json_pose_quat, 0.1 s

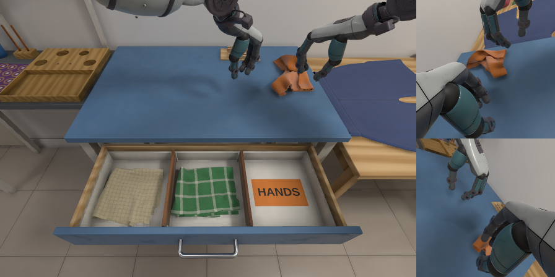R 779 -309 260, 3 5 -100, 77 63 6, 30, tips 21 33 153, 30 83 155, 6 83 154. L 808 -103 242, -3 6 -100, -66 75 7, 30, tips 22 -33 153, 30 -83 155, 6 -83 154. Base. Head 0 50. Camera 231 0 598, 64 0 -77, 0 -100 0
{"right": {"position": [0.779, -0.309, 0.260], "rotation": [0.004, 0.428, 0.903, 0.029], "gripper": 0.030, "thumb": [0.021, 0.033, 0.153], "index": [0.030, 0.083, 0.155], "middle": [0.006, 0.083, 0.154]}, "left": {"position": [0.808, -0.103, 0.242], "rotation": [0.003, 0.351, -0.936, -0.036], "gripper": 0.030, "thumb": [0.022, -0.033, 0.153], "index": [0.030, -0.083, 0.155], "middle": [0.006, -0.083, 0.154]}, "base": [0.000, 0.000, 0.000], "head": [-0.001, 0.874]}

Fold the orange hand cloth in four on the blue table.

{"right": {"position": [0.817, -0.347, 0.265], "rotation": [0.006, 0.476, 0.879, 0.016], "index": [0.030, 0.084, 0.155], "middle": [0.006, 0.084, 0.154]}, "left": {"position": [0.838, -0.128, 0.243], "rotation": [0.002, 0.395, -0.919, -0.020], "gripper": 0.031, "thumb": [0.022, -0.032, 0.154]}, "head": [-0.001, 0.873]}
